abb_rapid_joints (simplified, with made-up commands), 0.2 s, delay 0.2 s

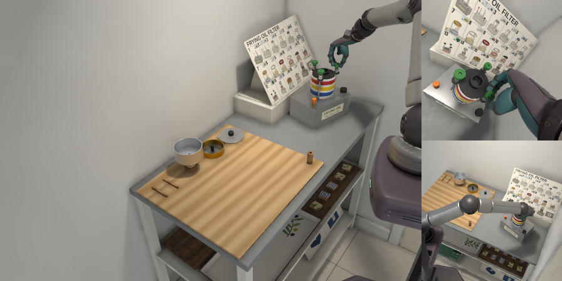R joints 81 54 19 61 15 40 -54, 356 -613 1111, 0 0 -100, 87 -49 0, 18, tips 13 29 124, 24 61 125, 6 63 126, -10 43 56, -22 42 51. Torso joints 834. Base. Camera 198 854 1769, 39 -71 -59, -90 -42 -8
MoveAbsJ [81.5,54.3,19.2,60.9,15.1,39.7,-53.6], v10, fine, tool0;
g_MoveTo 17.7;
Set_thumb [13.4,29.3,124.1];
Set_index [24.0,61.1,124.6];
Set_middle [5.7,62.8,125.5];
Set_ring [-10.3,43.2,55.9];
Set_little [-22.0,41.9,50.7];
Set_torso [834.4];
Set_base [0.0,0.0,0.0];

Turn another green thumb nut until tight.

MoveAbsJ [78.7,52.1,15.1,64.0,15.1,35.0,-46.0], v100, fine, tool0;
g_MoveTo 0.8;
Set_thumb [22.2,57.6,113.1];
Set_index [21.4,48.8,120.6];
Set_middle [5.0,44.7,117.4];
Set_ring [-10.8,43.5,55.5];
Set_little [-21.6,41.9,50.6];
Set_base [0.0,0.1,0.0];
